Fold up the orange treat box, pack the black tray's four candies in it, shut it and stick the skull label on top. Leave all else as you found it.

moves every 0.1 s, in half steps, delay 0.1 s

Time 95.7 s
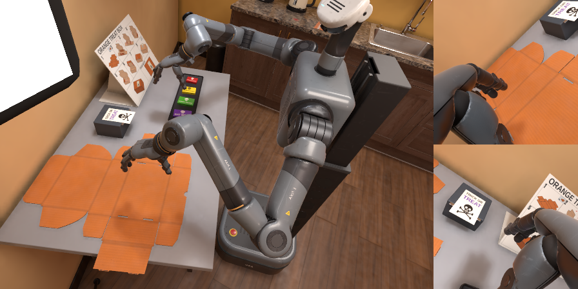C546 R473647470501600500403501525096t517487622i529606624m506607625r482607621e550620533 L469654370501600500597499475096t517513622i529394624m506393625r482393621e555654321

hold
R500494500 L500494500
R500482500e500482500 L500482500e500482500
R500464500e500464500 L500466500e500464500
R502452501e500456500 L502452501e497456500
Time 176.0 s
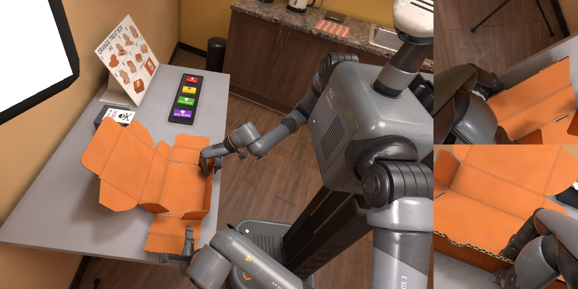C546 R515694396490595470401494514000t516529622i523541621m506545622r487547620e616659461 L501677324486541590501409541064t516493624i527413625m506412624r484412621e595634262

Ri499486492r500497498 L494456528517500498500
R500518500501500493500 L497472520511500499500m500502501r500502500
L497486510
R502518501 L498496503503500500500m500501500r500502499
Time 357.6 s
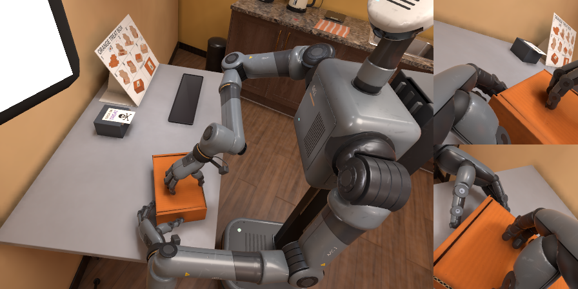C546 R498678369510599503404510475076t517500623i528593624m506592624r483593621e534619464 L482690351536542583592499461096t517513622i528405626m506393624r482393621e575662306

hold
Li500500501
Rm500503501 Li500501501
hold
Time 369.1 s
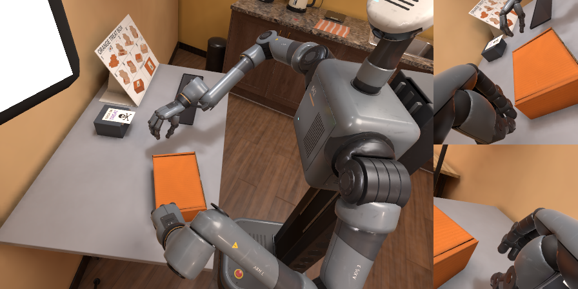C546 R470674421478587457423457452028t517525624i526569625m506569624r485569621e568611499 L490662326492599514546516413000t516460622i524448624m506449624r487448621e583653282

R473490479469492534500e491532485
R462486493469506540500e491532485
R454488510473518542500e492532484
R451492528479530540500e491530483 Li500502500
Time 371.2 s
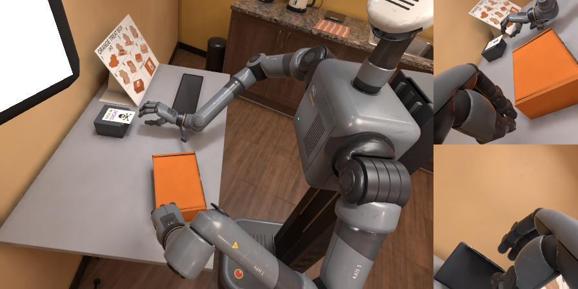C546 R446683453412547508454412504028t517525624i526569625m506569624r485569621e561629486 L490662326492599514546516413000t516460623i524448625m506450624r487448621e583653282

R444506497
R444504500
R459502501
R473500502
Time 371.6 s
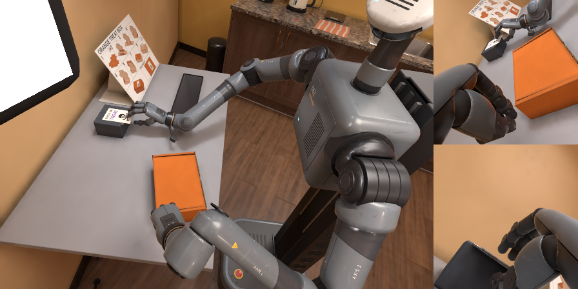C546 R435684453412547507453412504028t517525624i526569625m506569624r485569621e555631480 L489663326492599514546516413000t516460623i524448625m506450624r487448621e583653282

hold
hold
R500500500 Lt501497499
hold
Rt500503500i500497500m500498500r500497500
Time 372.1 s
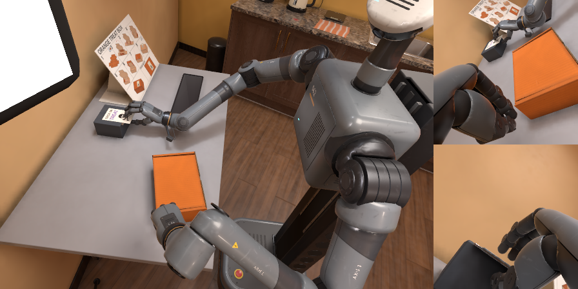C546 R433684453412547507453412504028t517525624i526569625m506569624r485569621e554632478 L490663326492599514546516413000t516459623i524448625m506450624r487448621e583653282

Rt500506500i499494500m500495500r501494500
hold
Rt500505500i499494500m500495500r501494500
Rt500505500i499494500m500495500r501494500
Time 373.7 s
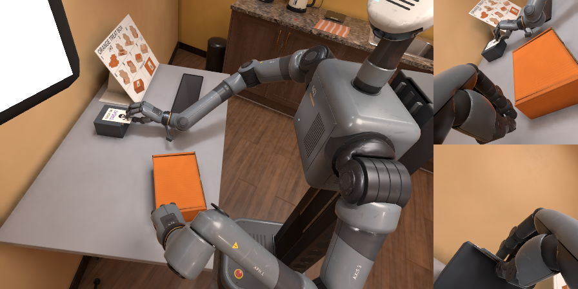C546 R433683453412546508454411504000t517541623i524556624m506557625r487555621e554632479 L490663326492599514546516413000t516459623i524448625m506450624r487448621e583653282

R503490500r500497499
R506478499r500498499
R513462500e508474529
R524446498t501507498i500495499
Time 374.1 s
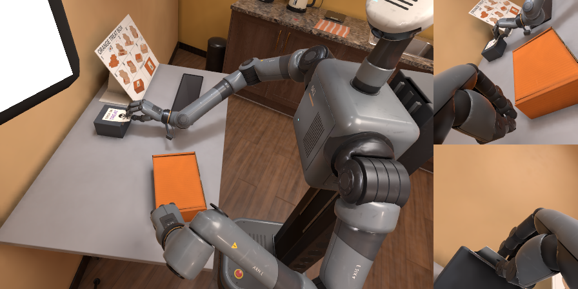C546 R434679453412547507453412504000t517542622i524555624m506555624r487553620e555628482 L489663326492599514546516413000t516459623i524448625m506450624r487448621e583653282

R531434496500498500500
R541432489i500494498
R552434482500498500500r500501500
R560452468500494500500
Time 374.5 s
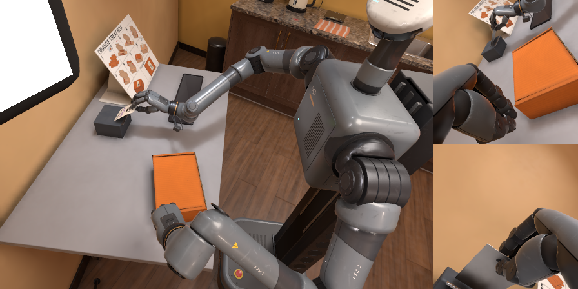C546 R443665451412547507453412503000t517542623i524555624m506555624r487553620e562620492 L490663326492599514546516413000t516459623i524448625m506450624r487448621e582653282

R567468453500492500500
R572482442500490500500e524482518
R576488437500488500500e520488513
R573490438500488503500e520496510
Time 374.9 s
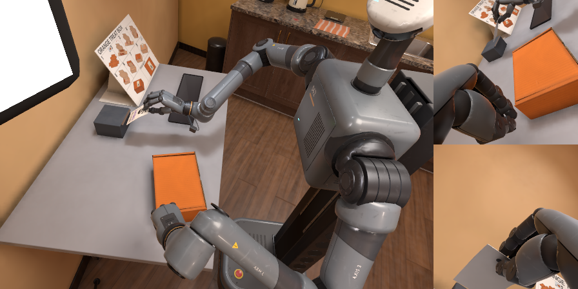C546 R459659439412548500452412500000t517542623i524555624m506555624r487554620e568616497 L490663326492599514546516413000t516459623i524448625m506450624r487448621e583653282

R574492433499490502500 Lt500498499
R568494431500490500500
R560496425500490500500
R552498416500490500500
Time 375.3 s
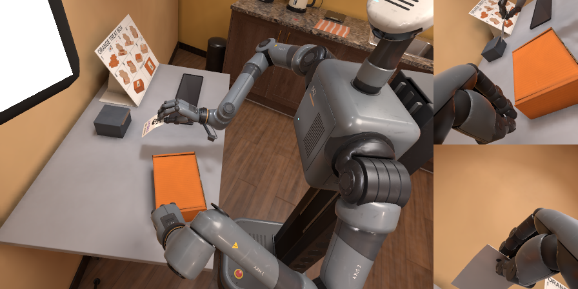C546 R474658423412547494453412496000t517542623i524555624m506555624r487554620e570618497 L490663326492599514546516413000t516460623i524449625m506450624r487448621e582653282

R544500413500490500500
R541500411500490500500 Lt501497499
R540500409500492500500e479540468
R540500409499490502500e475540463
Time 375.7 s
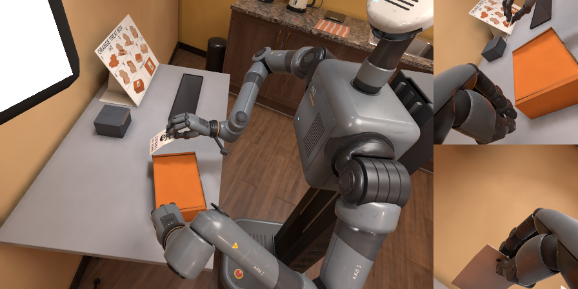C546 R483658403413547488453412493000t517542623i524555624m506555624r487554620e567626491 L490663326492599514546516413000t516460623i524449625m506450624r487448621e583653282

R538500411499490502500e478542460
R536500417500492500500e482540458
R533500424500492500500
R527502442
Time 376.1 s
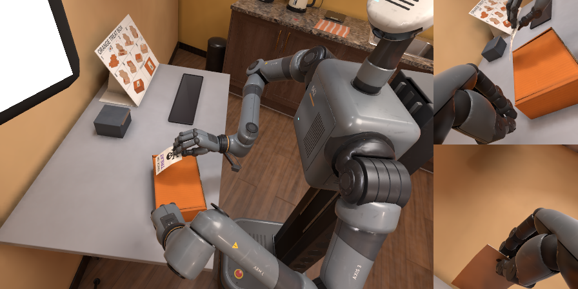C546 R491658384413547482454412490000t517542623i524555624m506555624r487554620e563635482 L490663326492599514546516413000t516460623i524449625m506450624r487448621e583653282

R518500463500496500500
R509500482
hold
hold
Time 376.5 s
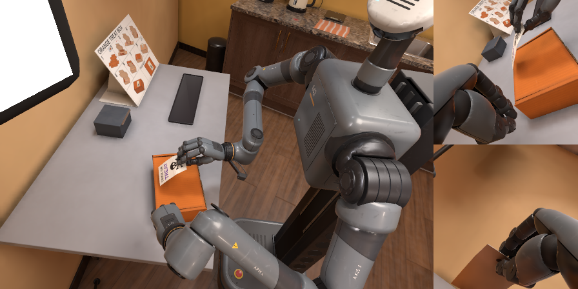C546 R494658379414547481454412489000t517542623i524555624m506555624r487554620e562638479 L490663326492599514546516413000t516460623i524449625m506450624r487448621e583653282

hold
R500508500 L498502519498502499500
R500520500 L495504539496504499500
R503532502 L491506564494504498500e469508517
R509538505 L489508583494504498500
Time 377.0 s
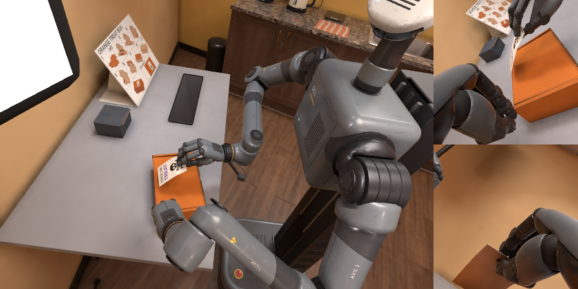C546 R494661378414547480455412489000t517542623i524555624m506555624r487554620e563639478 L489663332493599512545514412000t516460623i524449625m506450624r487448621e579653284

R514538505 L487510591492504497500
R516536505t500506498m500497499 L489510593492504497500
R518534503 L489510593492504497500
R515530504 L489510590492504497500e448504541
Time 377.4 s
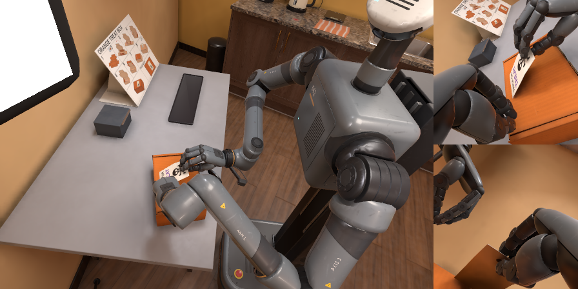C546 R497669379414547480455412489000t516542623i524554624m506555625r487554620e566642478 L487666352497600506542507410000t516460623i524449625m506450624r487448621e567654290

R515528504 L489508593494506498500e448504548
R513526503 L490510591494506498500e451500548
R510518503 L495516575494504498500
R507512501 L500522553497502498500
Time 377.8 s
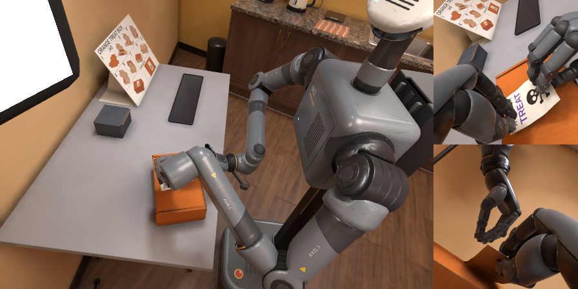C546 R500675380414547480455411490000t516542623i524554624m506555625r487554620e568644477 L485669374500600499538500408000t516460623i524449625m506450624r487448621e557654300

R504508501 L506528528
L511534511
L510536503
L507532501
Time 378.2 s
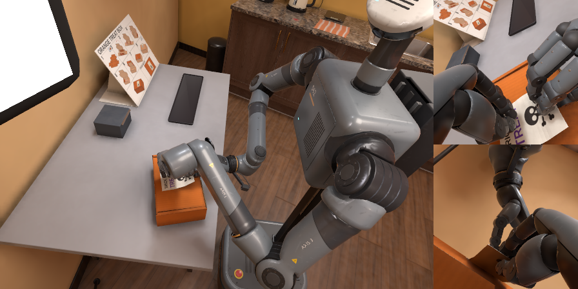C546 R501676380414547480455412490000t516542623i524554624m506555625r487554620e569644477 L486675378500600499538499407000t516460623i524449625m506450624r487448621e559656301

R500500500 L504522501
L501516498
L501512498
hold
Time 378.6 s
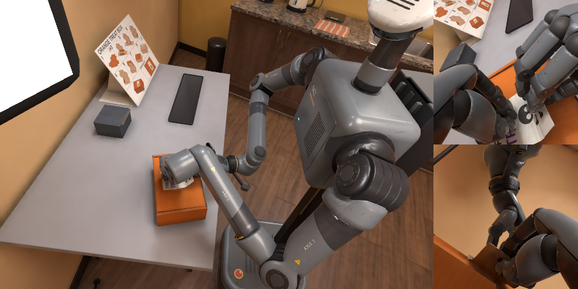C546 R501677380414547480454412489000t516540623i524554624m506555625r487554620e569644477 L487679378500600500538500407000t516460623i524450624m506450624r487448621e560656301

Lt501491498i500504499m500502499
Lt503477491i499512495m500506497
Lt506466482i498519490m500509494
Lt506466482
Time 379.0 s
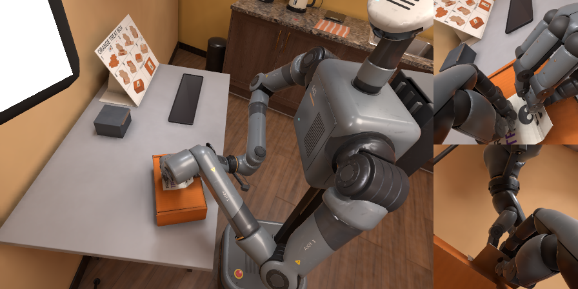C546 R501677380414547480454412489000t516540623i524554624m506555625r487554620e569644477 L487679378500600500538500408000t515458623i524450624m506450624r487448621e560656301

Lt507468482
hold
Lm500510495
Lt507470483
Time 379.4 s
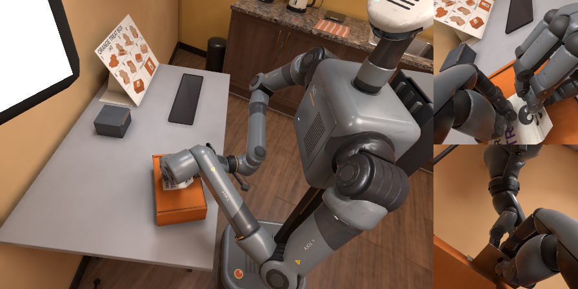C546 R501677380414547480454412489000t516540623i524554624m506555625r487554620e569644477 L487679378500600500538500408000t515455622i524451624m506449624r487448621e560656301

hold
Lt506473485i499517491m500509495
L498508496t505480490i499512494m500507497
L494508495t503488494i499507497m500504498
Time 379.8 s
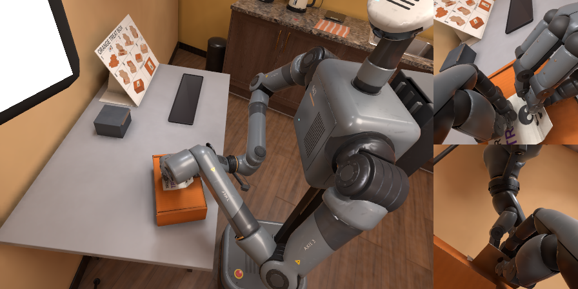C546 R501677380414547480454412489000t516540623i524554624m506555625r487554620e569644477 L487679378500600500538500407000t515455622i524451624m506449624r487448621e560656301

L489510494t502495497i500503499m500501499
Rt502508497i500495498m500498499 L486510495t501502500i500498501m500499501
L485508493t501502500
L488508493m500499501
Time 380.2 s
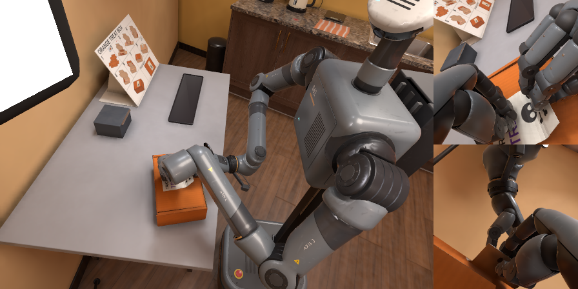C546 R501676380414547480455411490000t516541623i524554624m506555625r487554620e569644477 L485679378500600500538500407000t515459622i524450624m506449625r487448621e558656301

L489508494
Lt500499499
hold
hold
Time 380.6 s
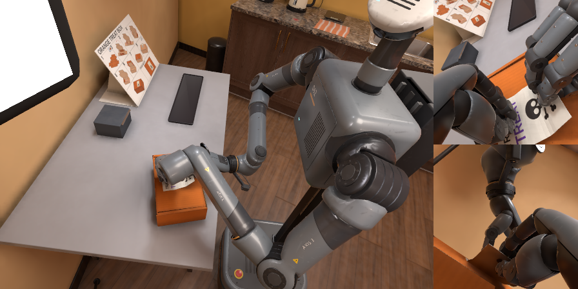C546 R501676380414546480455411490000t516541623i524554624m506555624r487554620e569644477 L483679377500600500538500407000t515460622i524450624m506450624r487448621e558655301

hold
Rt501505499i500496499 L498510496m500499501
Rt500502500i500499500m500499500 L498514496m500499500
Rt500499500i500501500m500501500 L498518496t501498500
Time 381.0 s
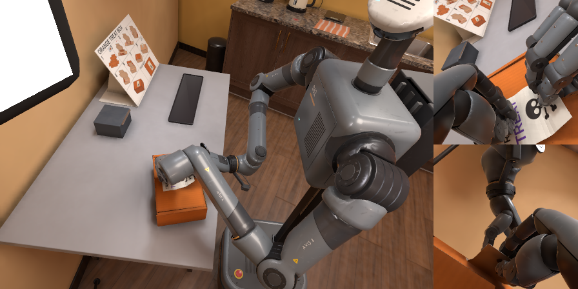C546 R501676380414547480455411490000t516541623i524554624m506555624r487554620e569644477 L483679377500600500538500407000t515461622i524450624m506450624r487448621e558655301

Rt500499500m500502500r500502500 L498524496m500499501
Rt500498500i500502500m500503500r500503500 L498526496m500500501
R496500499t500498500i500503500m500503500r500504500 L499528494t502492498i500501499m500501500
R494496498t500494500i501507500m500506500r499506500e492496501 Lt504478492i499509496m500505498
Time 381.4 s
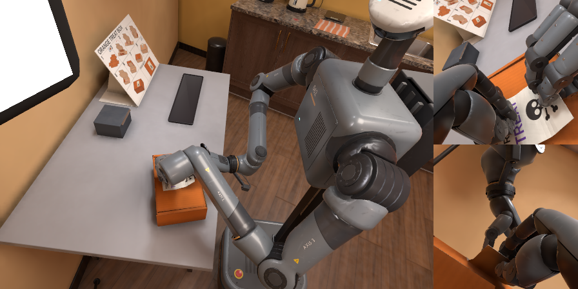C546 R501676380414546480455411489001t516538623i524555624m506557625r487556620e569644477 L483679377499600500538501407000t515461622i524451624m506450624r487448621e558655302

R493494499t501491500i501507501m500507500r499507501 L499528494497500498500t506467483i499516491m500509495
R496496499t501490500 Lt506467482i499517491
R500496500t502492499i500503500r500504501 Lt507469483
R506498502t501495499i500502500 Li499517491
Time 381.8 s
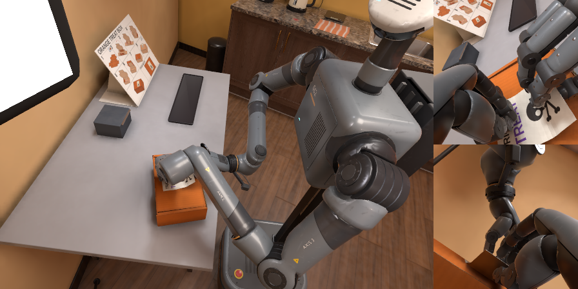C546 R501675380414546480455411489018t516528624i525562625m506564625r486563621e568643477 L483679378499600500538501407000t514456621i524452623m506451623r487448621e558655302

R513500503t501498499 Lt507469484
R520500503t500501499
R526498505500500497500t500502500
R529498505t500503500
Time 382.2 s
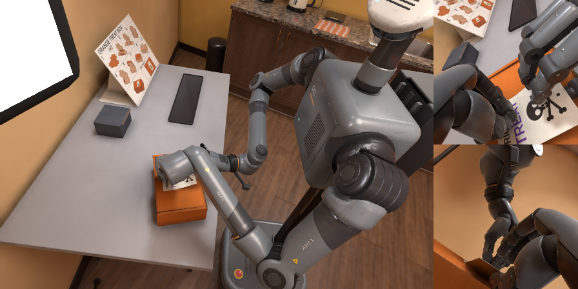C546 R502675381413546481455411489023t517525623i525564625m506564625r486564621e569643478 L483679378499600500538501407000t514455621i524452623m506450623r487448621e558655302

R529498505t500504500
R528500504t500505499
R528500504
R526498505t500504499
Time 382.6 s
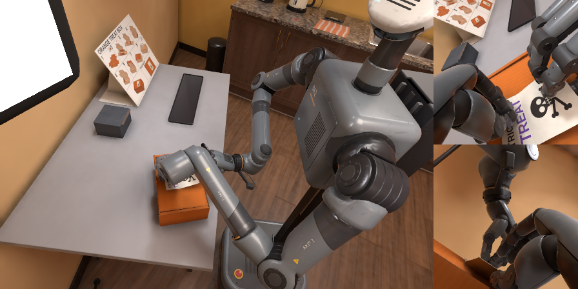C546 R506675382413546481455411490020t517527624i525564625m506564625r486564621e571643479 L484679378499600500538500407000t514455621i524452623m506450623r487448621e558655302

R522500504
Rt499504499
hold
Rt499503498
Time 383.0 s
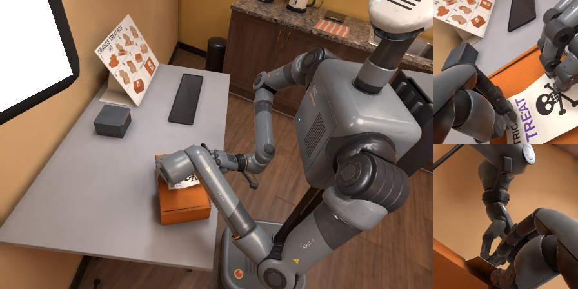C546 R509675382414546481455411490018t517529624i525564625m506564625r486564621e572643480 L484679378499600500538500407000t514455621i524452623m506449623r487448621e558655302

hold
Rt500501499
Rt500498501 L495528494
L495530494
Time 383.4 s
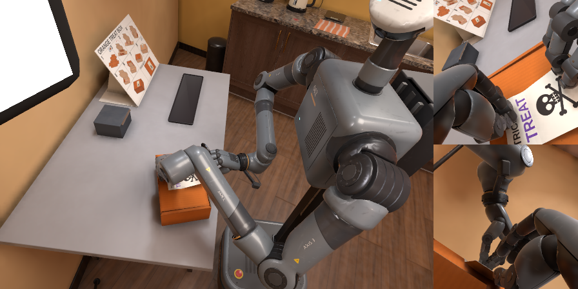C546 R510675382414547480454412490016t517532622i525564625m506564625r486564621e573643480 L484679378499600500538500407000t514455621i524452623m506449623r487448621e558655302

L495532494
R496502499 L495534494
R497502500 L495536494
R499504502
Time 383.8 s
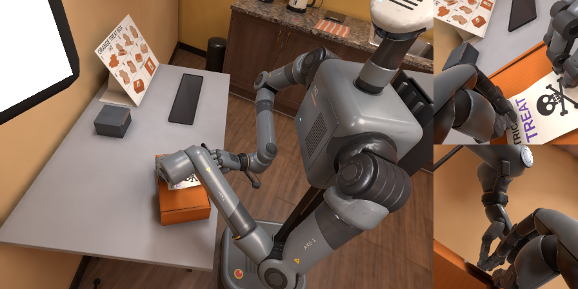C546 R511674382414547480454412490018t517530623i525564625m506564625r486564621e573643480 L484679378499600500538501407000t514455621i524452623m506449623r487448621e558655302

R500504503
R503504502
R503506502
R503506502
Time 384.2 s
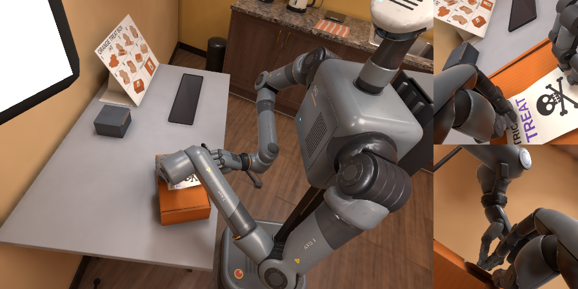C546 R513675383414547480454412490018t517530623i525564625m506564625r486564621e574643481 L484679378499600500538501407000t514455621i524452623m506449623r487448621e558655302

R503504502
hold
R497504500
R494504501
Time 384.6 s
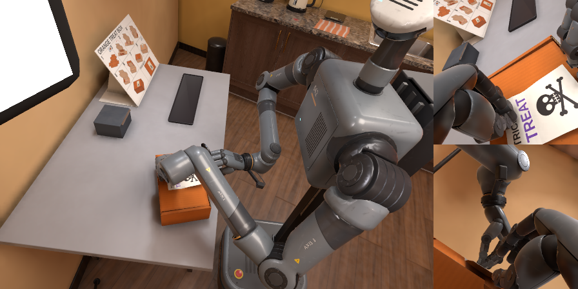C546 R514675383414547480454412490018t517530623i525564625m506564625r486564621e575643481 L484679378499600500538501407000t514455621i524452623m506449623r487448621e558655302

hold
hold
R493502499
Re493498499
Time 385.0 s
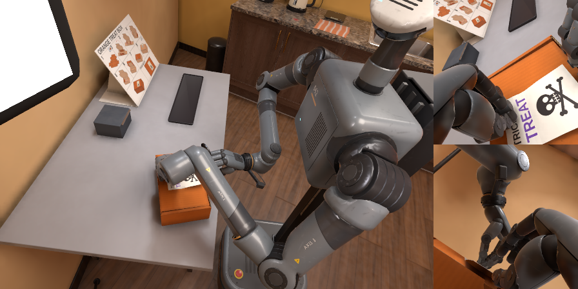C546 R515675383414547480454412490018t517530623i525564625m506564625r486564621e575643481 L484679378499600500538501407000t514455621i524452623m506449623r487448621e558655302

hold
hold
R488498516502500494500 L493534492
R482492534503500487500 L493532492
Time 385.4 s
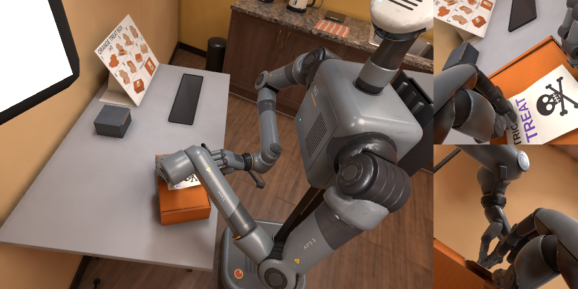C546 R514675385415548481453412489018t517530623i525564625m506564625r486564621e574642483 L484679378499600500538501407000t514455621i524452623m506449623r487448621e558655302

R474486550503498482500 L493528492
R467482563504498478500 L495524494
R456492560503500482500 L495520494
R449504546503500490500 L495516494
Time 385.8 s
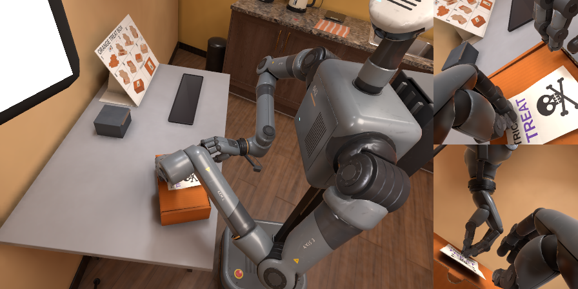C546 R508672397422560482442420487018t517530623i525564625m506564625r486564621e574629493 L484679378499600500538500407000t514455621i524452623m506449623r487448621e557655302

R452514533
R460520522e488486503 L495514494
R479524511
R492522501
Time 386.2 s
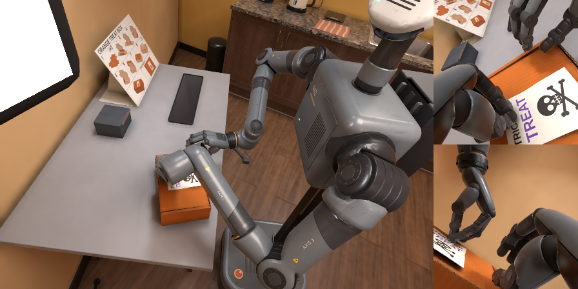C546 R501676403423561482440421486018t517530623i525564625m506564625r486564621e572625494 L483679378500600500538500407000t514454621i524452623m506449623r487448621e557655301

R498518499
R497512500
R496510499
Rt500497501
